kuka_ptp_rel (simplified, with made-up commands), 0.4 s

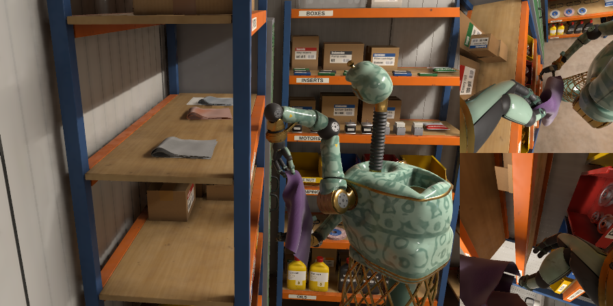R joints 49 -4 67 62 47 -55 -52, 242 198 1088, -56 60 57, 65 75 -14, 50, tips 13 8 105, 18 71 105, 3 71 105. L joints 160 -20 -83 91 21 -114 -76, 168 282 1361, -65 -13 -75, -76 8 65, 0, tips 15 -35 102, 18 -48 104, 4 -48 104. Torso joints 835. Camera -743 1250 1856, 74 -59 -31, -62 -78 -1

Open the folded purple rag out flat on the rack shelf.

R: PTP_REL {A1 -0.51, A2 -0.99, A3 0.03, A4 0.72, A5 1.32, A6 1.85, A7 1.75}
R: GRIP(50.6)
R: SET_thumb({thumb_x 0.0, thumb_y -4.1, thumb_z 0.0})
R: SET_index({index_x 0.0, index_y 3.3, index_z 0.0})
R: SET_middle({middle_x 0.5, middle_y 1.5, middle_z 0.0})
L: PTP_REL {A1 -0.06, A2 -0.12, A3 0.04, A4 0.00, A5 0.09, A6 -0.06, A7 0.09}
L: GRIP(0.0)
